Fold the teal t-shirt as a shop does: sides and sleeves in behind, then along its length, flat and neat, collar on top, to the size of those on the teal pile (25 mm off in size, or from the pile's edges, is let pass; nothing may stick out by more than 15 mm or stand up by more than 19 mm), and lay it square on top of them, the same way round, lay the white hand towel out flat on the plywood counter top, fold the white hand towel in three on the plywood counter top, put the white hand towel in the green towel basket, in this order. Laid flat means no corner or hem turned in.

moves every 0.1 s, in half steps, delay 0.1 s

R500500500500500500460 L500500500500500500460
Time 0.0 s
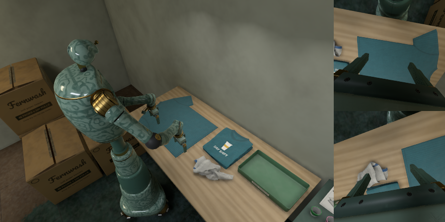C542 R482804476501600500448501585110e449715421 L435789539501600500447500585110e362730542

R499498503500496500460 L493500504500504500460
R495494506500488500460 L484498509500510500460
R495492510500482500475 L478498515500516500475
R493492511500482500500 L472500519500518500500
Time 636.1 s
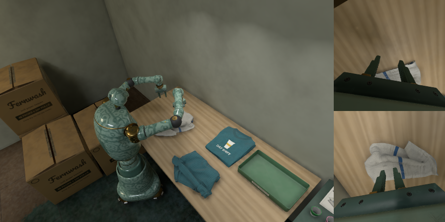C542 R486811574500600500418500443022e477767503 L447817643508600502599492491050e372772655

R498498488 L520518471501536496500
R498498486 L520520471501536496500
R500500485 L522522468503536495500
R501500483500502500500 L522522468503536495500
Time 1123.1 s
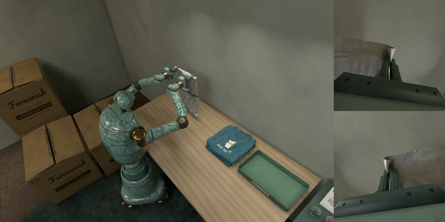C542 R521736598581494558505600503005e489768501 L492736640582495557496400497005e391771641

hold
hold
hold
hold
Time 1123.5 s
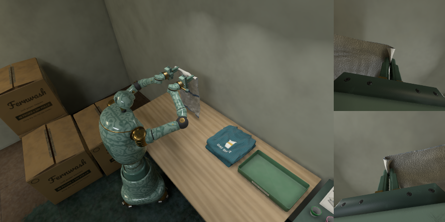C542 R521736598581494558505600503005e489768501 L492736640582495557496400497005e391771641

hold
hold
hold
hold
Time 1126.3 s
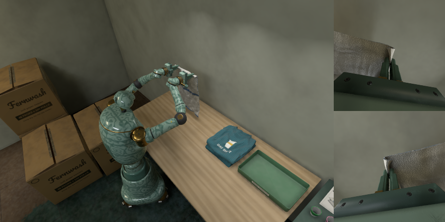C542 R521732598580518557486598490005e486759506 L492731640580518557515402511005e395762637

R495482497482500524500 L497482497482500524500
R495484497481500527500 L495484497480498525500
R495486497481502527500 L495486497481498527500
R495486497482502524500 L495488497484500524500
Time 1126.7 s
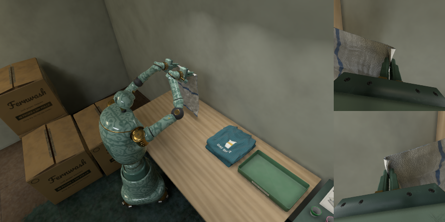C542 R521728598575541552466591477005e481750512 L491728640574541553533409524005e399753630

R495488497484500522500 L495488497484500522500
R495490497486500521500 L495490497486500521500
R494492495487500519500 L494490495488500521500
R494492495487500519500 L494492494487500519500
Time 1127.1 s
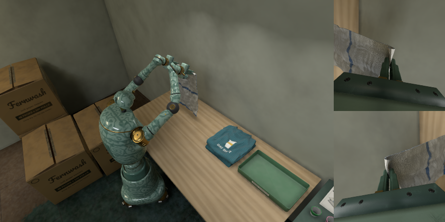C542 R520727597566558547452581467005e474742518 L491726639566559547548419534005e402744621

R494492495487500519500 L494492495486500517500
R494494495488500516500 L493492498488498516500
R494494495490500514500 L492494496490498514500
R497492497493502511500 L494496495493500511500
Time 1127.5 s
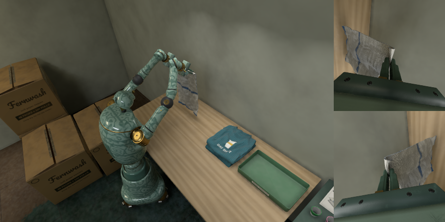C542 R519726597558571541442571459005e463734525 L490725638558571541558429541005e404734608

R494498495494502508500e427462533 L495498497496500508500e501462435
R494502495495500506500 L494498500
R497502497 Le500492485
hold
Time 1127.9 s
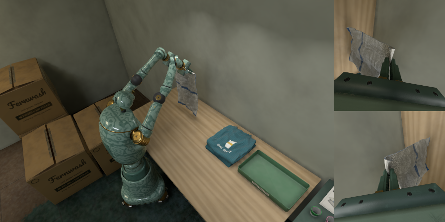C542 R518726596555574539439567457005e453728529 L489725638556573540560432542005e404729600

R499500498
hold
hold
hold
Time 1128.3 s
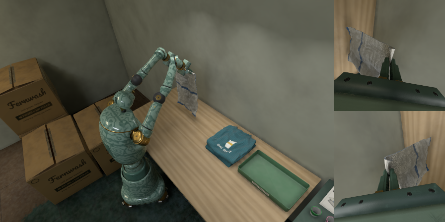C542 R518726596554574539439567457005e453728529 L489725638556573540560432542005e404729600

hold
L498500501
hold
hold
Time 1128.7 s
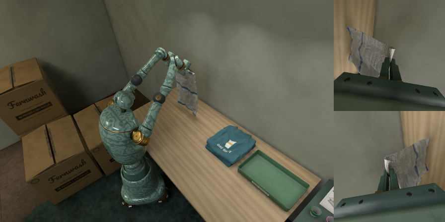C542 R518726596554574539439567457005e453728529 L489725638555573540560432542005e404729600

hold
hold
hold
hold
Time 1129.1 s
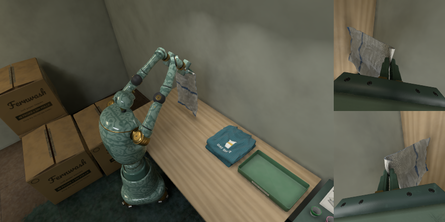C542 R519726596554574539439567457005e453728529 L489726638555573540560432542005e404729600

hold
hold
hold
hold
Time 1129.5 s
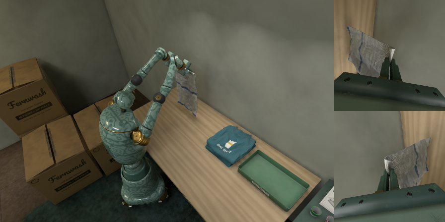C542 R519726596554574539439567457005e453728529 L489726638555573540560432542005e404729600

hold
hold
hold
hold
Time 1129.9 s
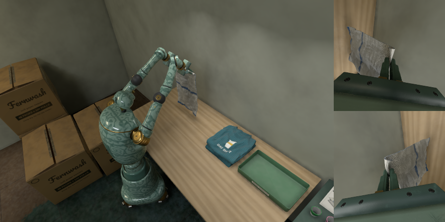C542 R519726596554574539439567457005e453728529 L489725638555573540560432542005e404729600

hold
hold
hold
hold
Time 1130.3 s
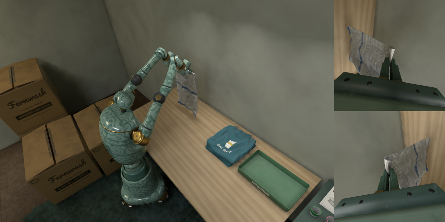C542 R519726596554574539439567457005e453728529 L489726638556573540560432542005e404729600

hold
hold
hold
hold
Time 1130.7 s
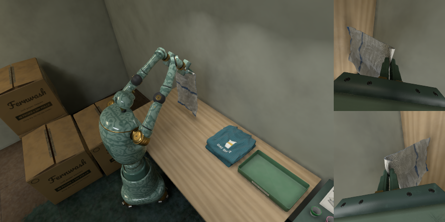C542 R519726596554574539439567457005e453728529 L489726638556573540560432542005e404729600

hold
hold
R508498506503500495500e525514492 L506500505503500495500e499516532
R516498512507500489500e552530484 L511500509505500490500e499534559
